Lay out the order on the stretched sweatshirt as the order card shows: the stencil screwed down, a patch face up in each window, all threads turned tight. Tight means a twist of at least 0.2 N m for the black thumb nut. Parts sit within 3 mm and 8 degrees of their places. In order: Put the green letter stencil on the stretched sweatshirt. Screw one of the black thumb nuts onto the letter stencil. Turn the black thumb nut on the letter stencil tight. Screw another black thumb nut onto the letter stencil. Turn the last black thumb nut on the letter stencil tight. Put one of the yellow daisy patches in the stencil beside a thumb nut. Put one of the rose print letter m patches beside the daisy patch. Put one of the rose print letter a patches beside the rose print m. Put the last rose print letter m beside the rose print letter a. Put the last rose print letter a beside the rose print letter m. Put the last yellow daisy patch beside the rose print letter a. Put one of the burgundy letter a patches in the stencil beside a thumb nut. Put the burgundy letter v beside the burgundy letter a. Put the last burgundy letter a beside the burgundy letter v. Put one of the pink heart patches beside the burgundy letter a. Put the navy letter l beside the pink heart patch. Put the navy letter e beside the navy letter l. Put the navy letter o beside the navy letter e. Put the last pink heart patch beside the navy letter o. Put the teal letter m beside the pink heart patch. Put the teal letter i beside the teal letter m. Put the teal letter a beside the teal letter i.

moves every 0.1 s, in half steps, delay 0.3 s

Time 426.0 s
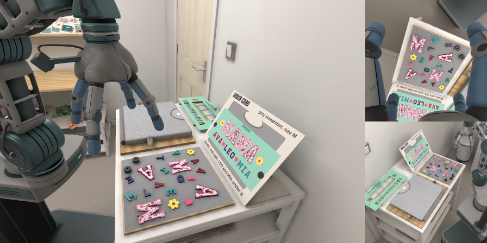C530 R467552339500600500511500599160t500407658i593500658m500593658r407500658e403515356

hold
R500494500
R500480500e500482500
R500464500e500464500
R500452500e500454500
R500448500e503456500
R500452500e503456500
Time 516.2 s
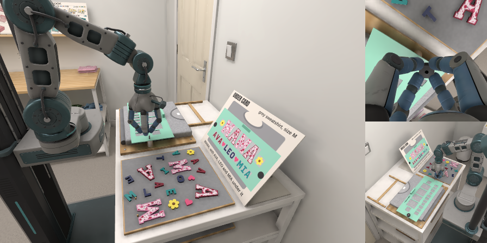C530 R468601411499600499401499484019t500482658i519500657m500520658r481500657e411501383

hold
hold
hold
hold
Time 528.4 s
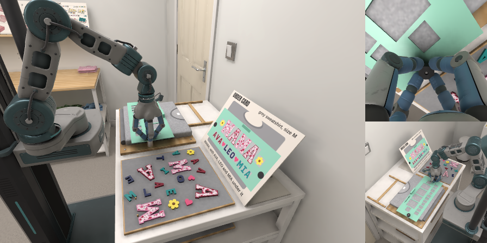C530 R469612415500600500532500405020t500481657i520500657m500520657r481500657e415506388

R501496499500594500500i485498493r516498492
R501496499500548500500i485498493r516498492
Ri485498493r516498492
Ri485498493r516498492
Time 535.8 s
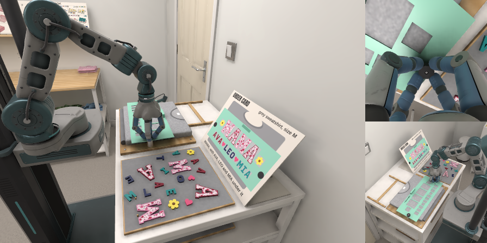C530 R469612415500600500500500400021t500481657i520500656m500521657r480500657e415507388

R501498499499548499500
hold
Rt500509495i485501493m500483492r516501493
Ri485501493r516501493
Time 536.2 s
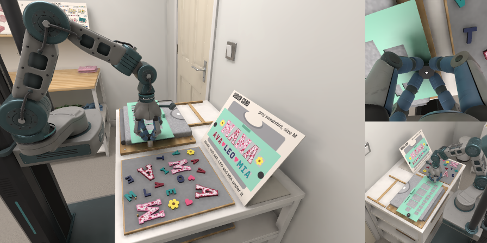C530 R469612415500600500431500428021t500481657i520500657m500521657r480500657e414508389

Rt500507496i489501494m500487494r512501494
R501498499500498500500t500502499i496500498m500495498r504500498
R501498499500496500500t500499501i501500500m500501500r499500500
R501498499500488500500t500497501i503500500m500503500r497500500
R500498500500474500500t500497500i504500500m500503500r497500500
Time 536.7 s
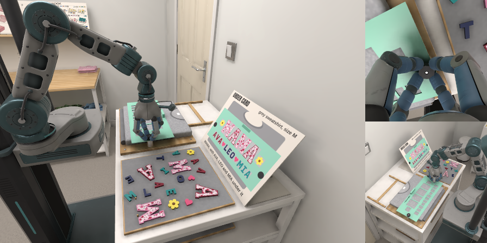C530 R469612415500600500423500436022t500481656i520500657m500521657r480500657e414508389

R500500500500438500500i502500500
R500500500500402500500t500498500
R500500500500382500500t500498500i501500500e500500500
R500500500500378500500r499500500
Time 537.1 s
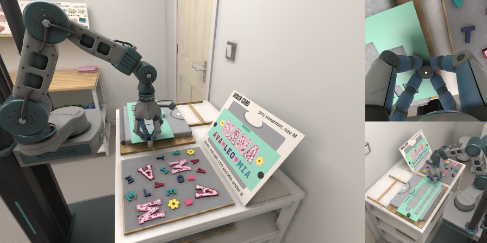C530 R469611415500600500433500426028t500478657i523500657m500524658r476500658e414507389

R497500500500380500500
R500502500500380500500i501500501
R500500500500380500500
R500500500500378500500t500499501
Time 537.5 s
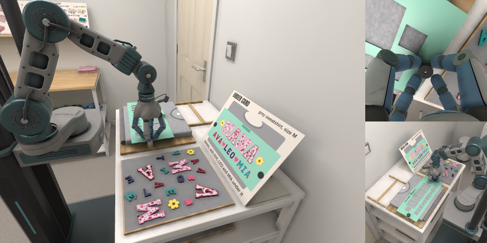C530 R469611415500600500511500401031t500476657i524500657m500525658r475500658e415507388

R500500500500378500500e500502500
R500500500500380500500
R500498500500380500500
R501500501500380500500
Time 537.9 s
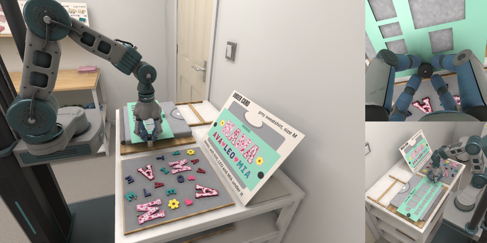C530 R469611415500600500584500446031t500475658i525500658m500525658r475500658e416505388

R500502500497380500500
R500500500499380499500
R501498501500378500500
R500500500500378500500
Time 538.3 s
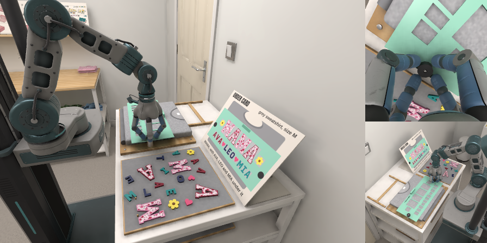C530 R469611415500600501598500520032t500474658i525500658m500525658r475500658e416505387

R500500500500380500500e499502501
R499500501499380499500
R499500501499380499500
R500500500500380500500
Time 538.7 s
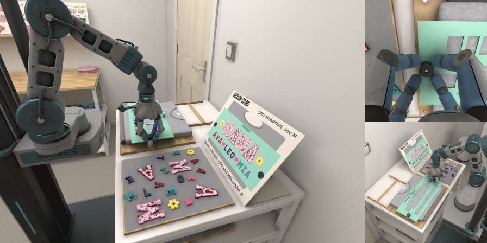C530 R469611415500600501536499593032t500474658i525500658m500525658r475500658e417504387

R501500499500380500500
R499500499499378499500
R500500500499378499500
R500500500500380500500e497504500
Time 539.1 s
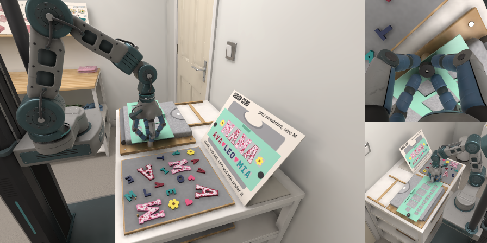C530 R469611415500600501451499587032t500474658i525500658m500525658r475500658e417504387

R500500500500380500500
R499498499499388499500
R501500501499428499500
hold
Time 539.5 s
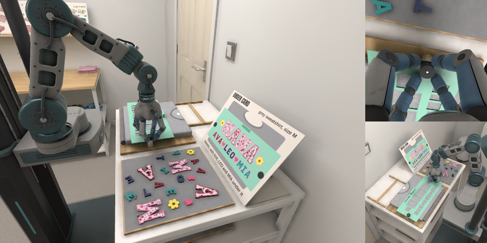C530 R469611415500600500401500517032t500474658i525500658m500525658r475500658e418504387

R500500500500496500500
hold
hold
Rt500506500i494500500m500494500r506500500
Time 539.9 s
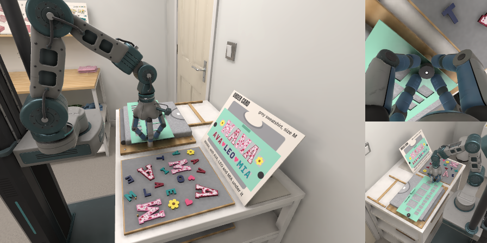C530 R469611415500600500403500474032t500474658i525500658m500525658r475500658e418503387

hold
R500500500500502500500t500506500i494500500m500494500r506500500
R500500500500504500500t500506499i494500499m500499499
R500500500500512500500i499500499m500500499r501500499
R500500500500526500500t500505497i492500496m500490496r508500496
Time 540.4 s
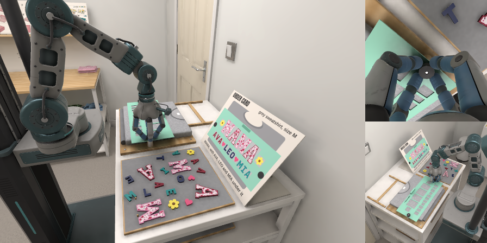C530 R469611415500600500403500474025t500479658i522500658m500522658r478500658e418503387

R500500500500562500500t500508496i486500493m500483493r515500493
R500500500500598500500t500511494i481500490m500479490r519500490
R500498500500618500500i482500491r518500491
R500498500500622500500
